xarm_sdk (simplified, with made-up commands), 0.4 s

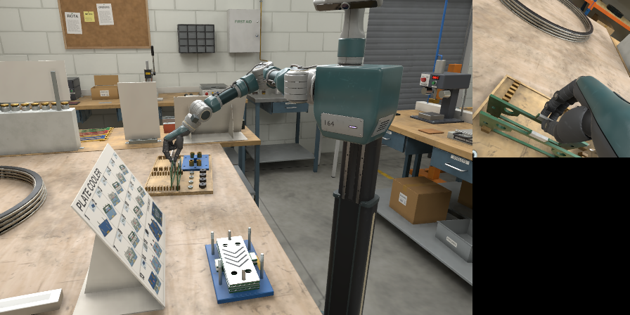R 283 -606 109, 16 8 -98, 75 -66 7, 0, tips 15 40 124, 24 54 125, 6 54 126, -10 40 61, -20 39 55. Base. Camera 1009 478 545, -67 -67 -32, -71 71 0
arm.set_servo_cartesian([283.5, -606.0, 108.8, 176.1, -9.3, 49.0])
arm.set_gripper_position(0)
arm.move_thumb(14.9, 40.2, 124.5)
arm.move_index(23.6, 54.0, 125.4)
arm.move_middle(6.5, 54.0, 125.8)
arm.move_ring(-9.8, 40.3, 60.5)
arm.move_little(-20.5, 39.1, 54.8)
base.move(0.0, 0.0, 0.0)

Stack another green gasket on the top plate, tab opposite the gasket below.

arm.set_servo_cartesian([282.4, -605.1, 183.7, 176.2, -9.3, 48.9])
arm.move_thumb(17.0, 58.2, 117.3)
arm.move_index(21.8, 46.0, 122.3)
arm.move_middle(5.4, 43.2, 119.9)
arm.move_ring(-9.8, 41.3, 57.5)
arm.move_little(-20.5, 39.1, 52.8)
